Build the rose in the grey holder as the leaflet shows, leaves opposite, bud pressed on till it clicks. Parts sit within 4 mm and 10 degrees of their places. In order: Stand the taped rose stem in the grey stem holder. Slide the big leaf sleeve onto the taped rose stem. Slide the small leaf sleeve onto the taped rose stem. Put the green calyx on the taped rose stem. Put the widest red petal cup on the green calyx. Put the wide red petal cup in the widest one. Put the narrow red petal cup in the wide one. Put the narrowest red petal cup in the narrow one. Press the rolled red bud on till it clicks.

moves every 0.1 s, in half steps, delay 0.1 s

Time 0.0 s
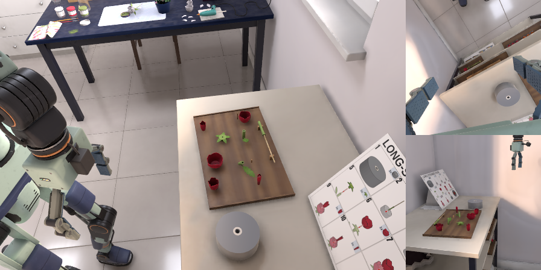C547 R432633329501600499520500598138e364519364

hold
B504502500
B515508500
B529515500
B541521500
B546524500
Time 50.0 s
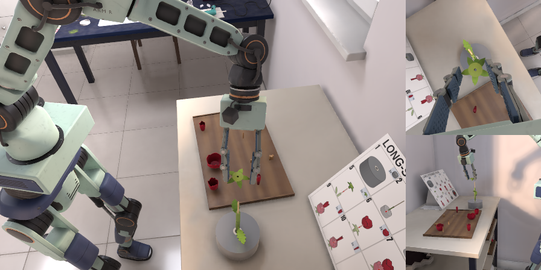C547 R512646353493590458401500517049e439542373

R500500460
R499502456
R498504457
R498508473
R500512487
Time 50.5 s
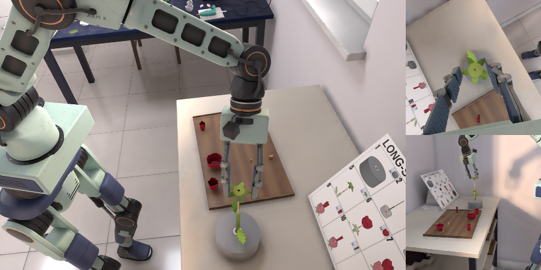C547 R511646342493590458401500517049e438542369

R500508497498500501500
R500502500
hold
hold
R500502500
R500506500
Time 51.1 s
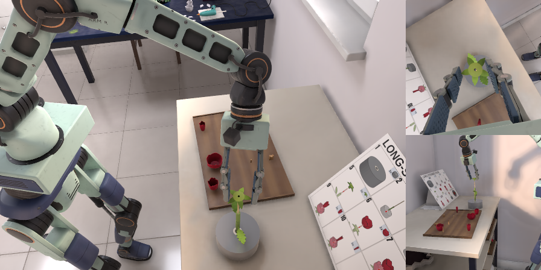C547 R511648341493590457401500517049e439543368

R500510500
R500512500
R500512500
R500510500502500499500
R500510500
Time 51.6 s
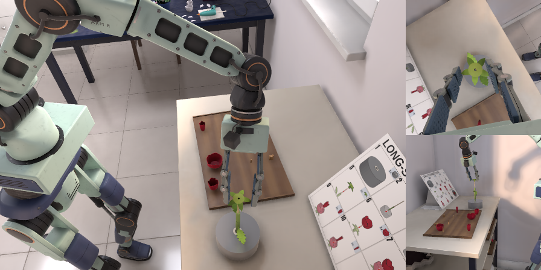C547 R511650340493590457401500517049e440544368

R498510501
R500512500
R501510502
R500510500
R500512500
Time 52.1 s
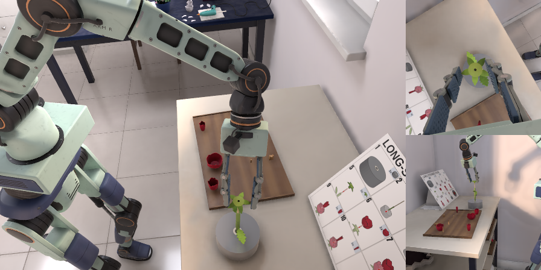C547 R511653341493590458401500517049e441545368

R500512500
R498512501
R498512501
R500510500
R500510500
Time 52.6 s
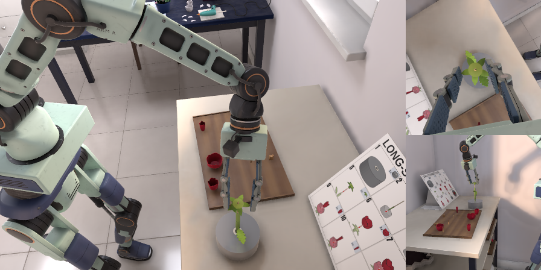C547 R511656341493590458401500517049e442546368

R500510500
R499512498
R499512498
R500512500
R501510502
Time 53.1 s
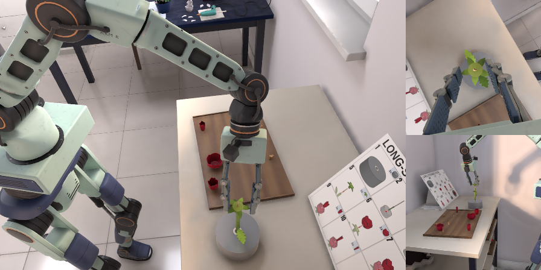C547 R511659341493590458401500517049e443547368

R500510500e505506493
R500510500e503506492
R500508500
hold
hold
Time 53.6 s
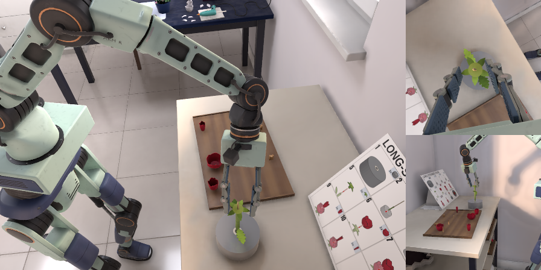C547 R511662341493590458401500517049e444549367

hold
R500500500500500500517
hold
hold
hold
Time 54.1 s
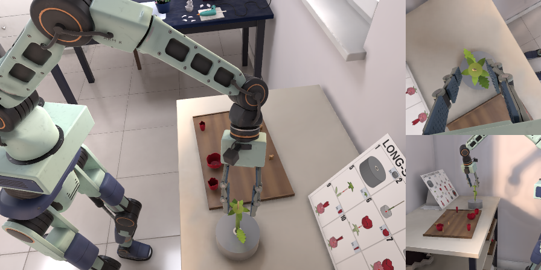C547 R511662341493590458401500517056e444549367

hold
hold
R501490502
R501478504
R500464513
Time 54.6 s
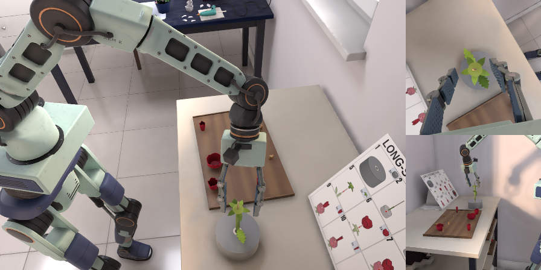C547 R511661341493590458401500517066e444549367

R497462524
R489486549
R483516572500500500503
R481536582
R481542585500500500503
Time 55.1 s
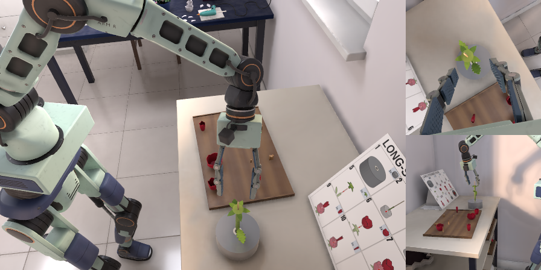C547 R509657352493591458401501517067e441545372

R478544588501500502500
R478544588
R479542589
R480540591500500500503
R480538591
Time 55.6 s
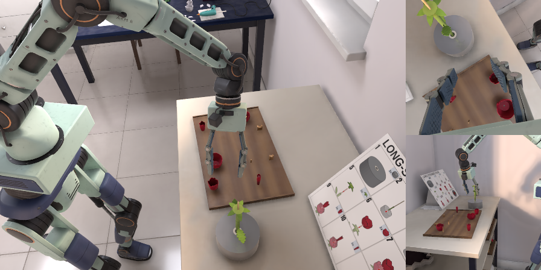C547 R504669376493591458401500517070e445548383

R480534591503498500500
R482532592
R483530591
R486530578
R488530560
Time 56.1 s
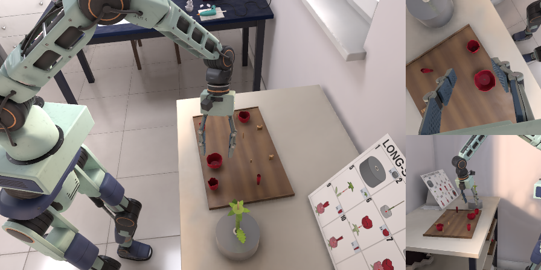C547 R498678402493591459401500516073e449555396

R492528536
R496522514
R498512501
hold
hold
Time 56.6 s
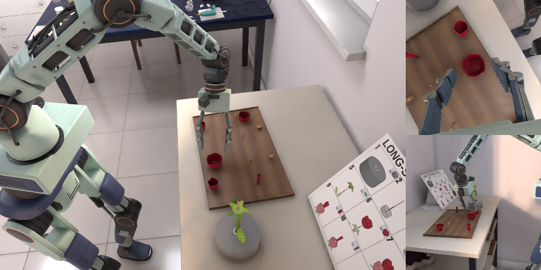C547 R496685410493591459401500516073e451559402

hold
R500506497
R500514494
R499528490
R498536489
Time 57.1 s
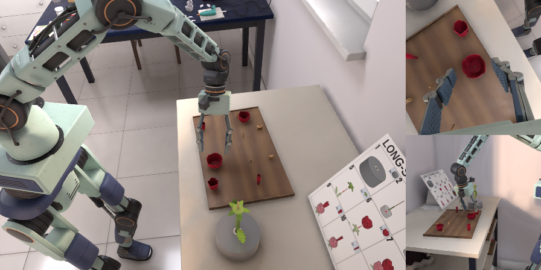C547 R496687409493591459401500516073e452560402

R498538489
R499534490e512518492
R498526491
R498518494
R500508497
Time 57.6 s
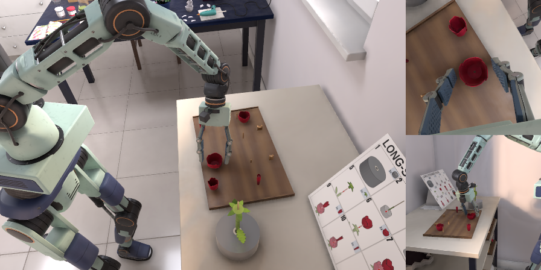C547 R496696406493591459401500516073e455565401

R500502500
R500500500
R500500500500498500472
hold
hold
hold
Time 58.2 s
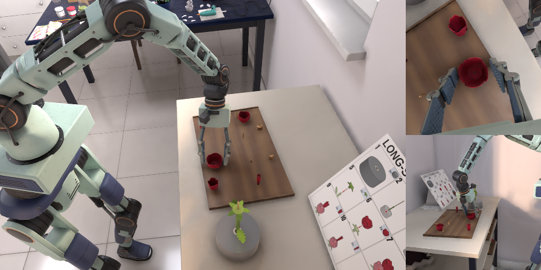C547 R496697406494591459401500515059e455566401

hold
hold
hold
hold
R500490500
